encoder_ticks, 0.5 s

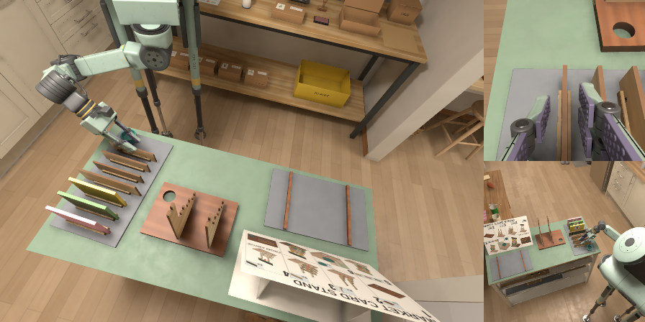R joints 98 73 -67 127 -65 84 -33, 582 -94 94, 29 60 -74, 90 -43 0, 28. Torso joints 618. Base. Camera 1077 134 762, -49 17 -85, 16 98 10
3159,2882,1288,3498,1303,3001,1670,28,618,0,0,2048

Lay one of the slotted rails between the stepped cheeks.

3180,2846,1238,3509,1258,2992,1645,28,618,0,0,2048
